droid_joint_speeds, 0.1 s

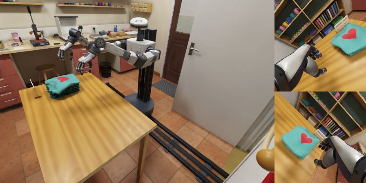R joints 84 19 -36 63 39 -91 17, 745 -196 214, 9 1 -100, 99 8 9, 46, tips 15 17 124, 21 77 125, 4 77 125, -13 78 122, -28 79 109. L joints 95 15 -62 53 59 -77 22, 763 104 213, 9 -2 -100, -98 20 -9, 46, tips 15 -16 124, 21 -77 125, 4 -78 125, -13 -78 121, -28 -80 109. Torso joints 518. Base. Camera 1180 924 625, -65 -53 -55, -65 75 5

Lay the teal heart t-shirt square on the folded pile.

[-0.11, 0.25, 0.09, 0.28, 0.00, -0.11, 0.06, 0.52, 0.000, 0.000, 0.000, 0.000, 0.000, 0.000, 0.000, 0.000, 0.000, 0.000, 0.000, 0.000, 0.000, 0.000, 0.000, 0.00, 0.00, 0.00, 0.00, 0.00, 0.00, 0.00, 0.51, 0.000, 0.000, 0.000, 0.000, 0.000, 0.000, 0.000, 0.000, 0.000, 0.000, 0.000, 0.000, 0.000, 0.000, 0.000, 0.000, 0.000, 0.000, 0.16]
